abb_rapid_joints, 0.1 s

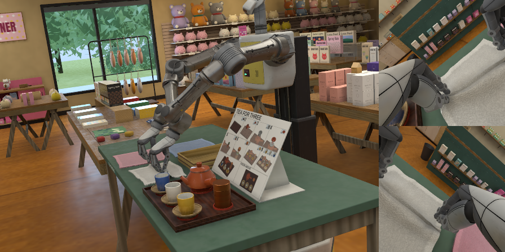R joints 82 17 -112 72 44 -46 102, 747 48 49, 1 0 -100, 100 7 1, 0, tips 20 55 130, 27 59 137, 6 52 131, -11 55 131. L joints 84 44 -116 68 -114 23 -114, 747 234 47, 1 0 -100, -100 7 -1, 0, tips 17 -39 134, 26 -53 135, 3 -53 135, -11 -51 131. Torso joints 790. Base. Camera 1191 1855 593, -34 -92 -21, -92 37 -11
T_ROB_R: MoveAbsJ [82.1,17.2,-112.0,72.0,44.1,-46.1,101.8], vmax, fine, tool0;
T_ROB_R: g_MoveTo 0.0;
T_ROB_R: Set_thumb [19.6,54.7,130.0];
T_ROB_R: Set_index [26.5,58.9,136.9];
T_ROB_R: Set_middle [6.0,51.5,131.2];
T_ROB_R: Set_ring [-11.3,55.3,131.2];
T_ROB_L: MoveAbsJ [83.5,44.4,-115.8,68.2,-114.1,23.2,-114.0], vmax, fine, tool0;
T_ROB_L: g_MoveTo 0.0;
T_ROB_L: Set_thumb [16.7,-38.9,133.7];
T_ROB_L: Set_index [26.2,-52.9,135.4];
T_ROB_L: Set_middle [2.9,-52.9,135.2];
T_ROB_L: Set_ring [-11.5,-50.6,131.4];
Set_torso [789.7];
Set_base [0.0,0.0,0.0];

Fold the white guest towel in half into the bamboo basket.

T_ROB_R: MoveAbsJ [82.0,17.1,-112.0,72.0,44.0,-46.1,101.8], vmax, fine, tool0;
T_ROB_R: Set_thumb [20.1,56.2,126.9];
T_ROB_R: Set_index [23.8,48.1,132.8];
T_ROB_R: Set_middle [6.0,56.0,133.2];
T_ROB_R: Set_ring [-11.3,56.9,131.2];
T_ROB_L: MoveAbsJ [83.5,44.3,-115.8,68.2,-114.0,23.2,-114.1], vmax, fine, tool0;
T_ROB_L: Set_thumb [21.6,-77.5,114.3];
T_ROB_L: Set_index [18.2,-30.4,124.1];
T_ROB_L: Set_middle [5.6,-40.9,128.8];
T_ROB_L: Set_ring [-11.5,-51.1,131.5];
Set_base [0.0,-0.1,0.0];
